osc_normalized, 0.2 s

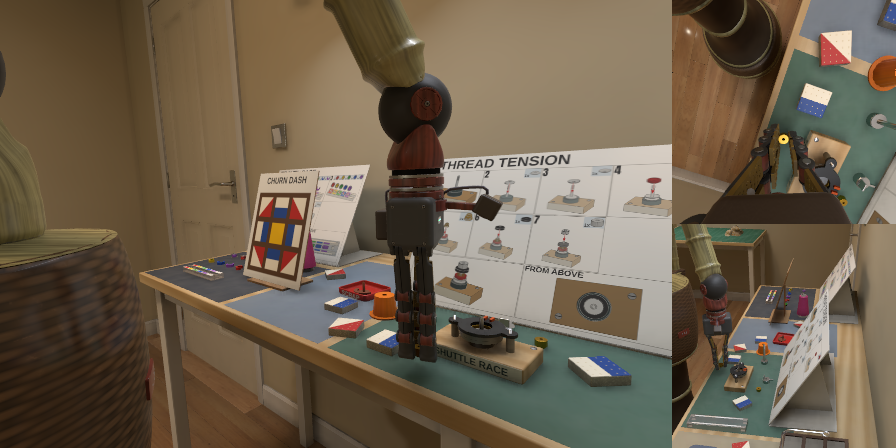R 519 -119 39, 0 0 -100, 69 72 -1, 13. Base. Camera 271 -515 251, 34 93 -13, 93 -35 -5

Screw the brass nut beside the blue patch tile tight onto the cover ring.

[0.024, 0.003, 0.138, 0.008, 0.008, 0.090, 1.00, 0.000, 0.000, 0.000]
